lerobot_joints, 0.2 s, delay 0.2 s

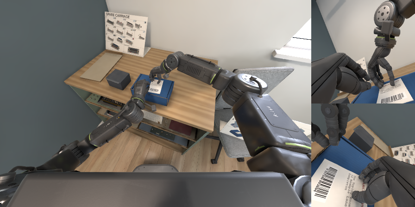R joints 78 21 -84 70 88 -49 -16, 618 1 890, 3 4 -100, 50 87 5, 27, tips 14 19 105, 18 59 105, 3 59 106, -11 59 102, -23 61 92. L joints 22 27 -50 122 -36 -56 77, 530 40 937, 74 -28 -61, -65 -9 -75, 1, tips 13 -32 105, 18 -45 106, 3 -45 106, -11 -47 102, -23 -49 92. Torso joints 680. Base. Head 0 54. Camera 122 0 1340, 58 0 -81, 0 -100 0
{"right_j1.pos": 77.6, "right_j2.pos": 21.0, "right_j3.pos": -83.7, "right_j4.pos": 69.6, "right_j5.pos": 88.1, "right_j6.pos": -48.7, "right_j7.pos": -15.9, "right_grip.pos": 33, "right_thumb_x.pos": 13.8, "right_thumb_y.pos": 19.3, "right_thumb_z.pos": 104.8, "right_index_x.pos": 18.0, "right_index_y.pos": 59.1, "right_index_z.pos": 105.3, "right_middle_x.pos": 3.2, "right_middle_y.pos": 58.6, "right_middle_z.pos": 105.6, "right_ring_x.pos": -10.5, "right_ring_y.pos": 59.3, "right_ring_z.pos": 102.3, "right_little_x.pos": -23.5, "right_little_y.pos": 61.1, "right_little_z.pos": 92.1, "left_j1.pos": 21.8, "left_j2.pos": 27.4, "left_j3.pos": -50.4, "left_j4.pos": 122.3, "left_j5.pos": -35.7, "left_j6.pos": -56.3, "left_j7.pos": 77.2, "left_grip.pos": 2, "left_thumb_x.pos": 12.8, "left_thumb_y.pos": -31.7, "left_thumb_z.pos": 105.0, "left_index_x.pos": 17.8, "left_index_y.pos": -45.5, "left_index_z.pos": 106.0, "left_middle_x.pos": 2.9, "left_middle_y.pos": -45.5, "left_middle_z.pos": 105.9, "left_ring_x.pos": -10.6, "left_ring_y.pos": -46.5, "left_ring_z.pos": 102.2, "left_little_x.pos": -23.1, "left_little_y.pos": -48.6, "left_little_z.pos": 91.6, "t1.pos": 680.0, "forward.pos": 0.0, "left.pos": 0.0, "turn_left.pos": 0.0, "pan.pos": -0.1, "tilt.pos": 54.5}

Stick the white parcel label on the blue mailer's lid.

{"right_j1.pos": 76.5, "right_j2.pos": 21.0, "right_j3.pos": -83.7, "right_j4.pos": 68.9, "right_j5.pos": 88.2, "right_j6.pos": -47.6, "right_j7.pos": -17.1, "right_grip.pos": 35, "right_thumb_x.pos": 7.7, "right_thumb_y.pos": 18.2, "right_thumb_z.pos": 104.6, "right_index_x.pos": 18.1, "right_index_y.pos": 59.1, "right_index_z.pos": 105.3, "right_middle_x.pos": 3.2, "right_middle_y.pos": 58.6, "right_middle_z.pos": 105.7, "right_ring_x.pos": -10.6, "right_ring_y.pos": 59.1, "right_ring_z.pos": 102.2, "right_little_x.pos": -23.4, "right_little_y.pos": 60.2, "right_little_z.pos": 91.8, "left_j1.pos": 34.1, "left_j2.pos": 33.2, "left_j3.pos": -54.7, "left_j4.pos": 122.8, "left_j5.pos": -9.3, "left_j6.pos": -59.1, "left_j7.pos": 59.8, "left_grip.pos": 0, "left_thumb_x.pos": 16.6, "left_thumb_y.pos": -64.3, "left_thumb_z.pos": 88.4, "left_index_x.pos": 15.9, "left_index_y.pos": -26.3, "left_index_z.pos": 97.4, "left_middle_x.pos": 4.1, "left_middle_y.pos": -34.4, "left_middle_z.pos": 101.2, "left_ring_x.pos": -10.6, "left_ring_y.pos": -42.0, "left_ring_z.pos": 102.2, "left_little_x.pos": -23.1, "left_little_y.pos": -43.6, "left_little_z.pos": 91.6, "t1.pos": 679.3, "forward.pos": 0.1, "left.pos": 0.1, "turn_left.pos": 0.0, "pan.pos": -0.1, "tilt.pos": 54.4}
